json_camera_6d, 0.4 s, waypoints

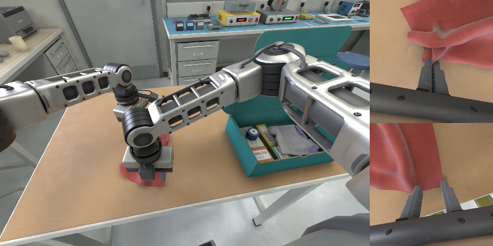R -84 155 450, 1 70 71, 100 1 -2, 34. L -161 16 579, 11 72 68, -39 67 -64, 2. Base. Head -17 46. Camera 464, 0 -70 -72
{"right": {"position": [-0.084, 0.155, 0.450], "rotation": [0.020, -0.712, 0.702, 1.000, 0.006, -0.022], "gripper": 0.034}, "left": {"position": [-0.161, 0.016, 0.579], "rotation": [0.915, 0.192, -0.354, -0.387, 0.665, -0.639], "gripper": 0.002}, "base": [0.000, 0.000, 0.000], "head": [-0.300, 0.801]}

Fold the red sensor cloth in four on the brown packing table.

{"right": {"position": [-0.084, 0.164, 0.459], "rotation": [0.019, -0.714, 0.700, 1.000, 0.008, -0.020], "gripper": 0.034}, "left": {"position": [-0.162, 0.017, 0.578], "rotation": [0.915, 0.193, -0.354, -0.387, 0.665, -0.639], "gripper": 0.000}, "base": [0.000, 0.000, 0.000], "head": [-0.287, 0.801]}
